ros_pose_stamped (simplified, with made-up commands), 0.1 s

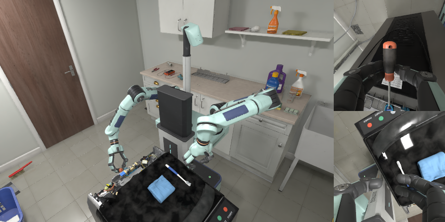R -388 -348 1091, 0 16 -99, -87 49 8, 31, tips 0 -28 159, 15 26 160, -15 25 160. L -584 172 827, -35 -61 -72, 94 -18 -30, 23, tips 0 23 176, 15 -22 177, -15 -22 177. Camera -961 -733 1869, 59 60 -54, 69 -73 -6
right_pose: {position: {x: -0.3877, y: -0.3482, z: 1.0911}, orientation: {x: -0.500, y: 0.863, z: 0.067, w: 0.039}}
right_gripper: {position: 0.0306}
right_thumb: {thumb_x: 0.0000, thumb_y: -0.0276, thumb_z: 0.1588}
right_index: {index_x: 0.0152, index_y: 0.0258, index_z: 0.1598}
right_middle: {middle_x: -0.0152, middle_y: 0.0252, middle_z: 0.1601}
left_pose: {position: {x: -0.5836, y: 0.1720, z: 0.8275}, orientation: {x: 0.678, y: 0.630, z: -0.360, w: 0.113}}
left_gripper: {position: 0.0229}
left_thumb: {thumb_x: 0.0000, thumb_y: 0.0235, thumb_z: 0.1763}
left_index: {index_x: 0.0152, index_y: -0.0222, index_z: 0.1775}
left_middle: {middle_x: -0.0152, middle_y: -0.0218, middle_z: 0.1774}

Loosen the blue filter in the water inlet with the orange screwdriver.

right_pose: {position: {x: -0.3875, y: -0.3481, z: 1.0912}, orientation: {x: -0.500, y: 0.863, z: 0.067, w: 0.039}}
right_gripper: {position: 0.0301}
right_thumb: {thumb_x: 0.0000, thumb_y: -0.0273, thumb_z: 0.1586}
right_index: {index_x: 0.0152, index_y: 0.0259, index_z: 0.1597}
right_middle: {middle_x: -0.0152, middle_y: 0.0251, middle_z: 0.1602}
left_pose: {position: {x: -0.5838, y: 0.1719, z: 0.8293}, orientation: {x: 0.678, y: 0.630, z: -0.360, w: 0.113}}
left_gripper: {position: 0.0078}
left_thumb: {thumb_x: 0.0000, thumb_y: 0.0086, thumb_z: 0.1713}
left_index: {index_x: 0.0152, index_y: -0.0080, index_z: 0.1719}
left_middle: {middle_x: -0.0152, middle_y: -0.0109, middle_z: 0.1736}
